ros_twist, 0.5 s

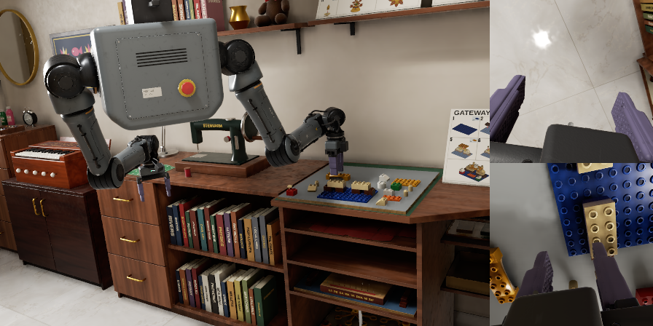R 189 -673 851, 0 0 -100, -59 81 0, 44. L 463 -11 809, 0 0 -100, 0 -100 0, 94. Base. Camera -1371 257 1367, 91 -33 -25, -36 -93 -9

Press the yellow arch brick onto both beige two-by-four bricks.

right_twist: {linear: {x: 0.171, y: -0.110, z: -0.031}, angular: {x: 0.00, y: 0.00, z: 0.02}}
right_gripper: {position: 0.044}
left_twist: {linear: {x: 0.000, y: 0.000, z: 0.000}, angular: {x: 0.00, y: 0.00, z: 0.00}}
left_gripper: {position: 0.094}
cmd_vel: {linear: {x: 0.000, y: 0.000}, angular: {z: 0.000}}
